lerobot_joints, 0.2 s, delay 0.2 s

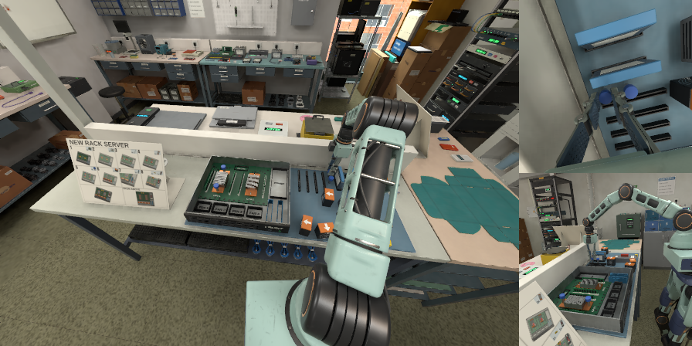R joints 24 57 3 66 -3 57 77, 612 -246 58, 0 0 -100, -99 15 0, 23. Torso joints 441. Base. Head -1 47. Camera 0 134 697, 68 -1 -73, -2 -100 0
{"j1.pos": 24.3, "j2.pos": 57.2, "j3.pos": 2.7, "j4.pos": 66.2, "j5.pos": -2.9, "j6.pos": 56.7, "j7.pos": 77.1, "grip.pos": 17, "t1.pos": 441.1, "forward.pos": 0.0, "left.pos": 0.0, "turn_left.pos": 0.0, "pan.pos": -1.0, "tilt.pos": 47.0}

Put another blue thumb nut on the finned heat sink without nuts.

{"j1.pos": 23.6, "j2.pos": 52.7, "j3.pos": 3.0, "j4.pos": 67.5, "j5.pos": -2.9, "j6.pos": 59.8, "j7.pos": 76.0, "grip.pos": 9, "t1.pos": 441.1, "forward.pos": -0.1, "left.pos": -0.1, "turn_left.pos": 0.0, "pan.pos": -1.0, "tilt.pos": 47.0}
